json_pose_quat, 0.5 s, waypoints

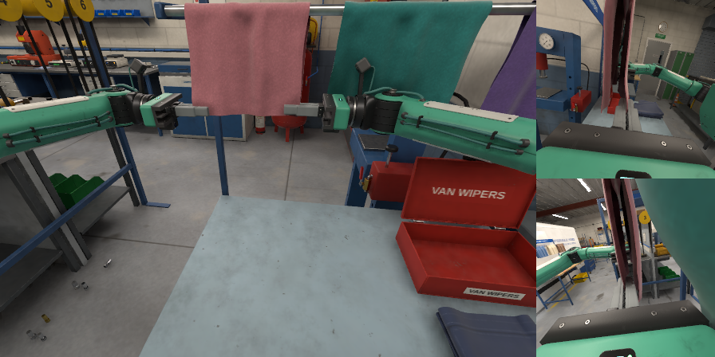R 694 43 439, -1 100 1, 100 1 0, 2. L 680 235 430, 1 -100 1, -100 -1 -1, 2. Base. Head 8 32. Camera 145 14 601, 84 12 -53, 14 -99 0
{"right": {"position": [0.694, 0.043, 0.439], "rotation": [0.504, -0.498, -0.499, -0.499], "gripper": 0.002}, "left": {"position": [0.680, 0.235, 0.430], "rotation": [0.497, 0.497, -0.500, 0.506], "gripper": 0.002}, "base": [0.000, 0.000, 0.000], "head": [0.139, 0.559]}

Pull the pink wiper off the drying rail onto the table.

{"right": {"position": [0.631, 0.042, 0.435], "rotation": [0.504, -0.495, -0.502, -0.499], "gripper": 0.000}, "left": {"position": [0.626, 0.237, 0.431], "gripper": 0.000}}
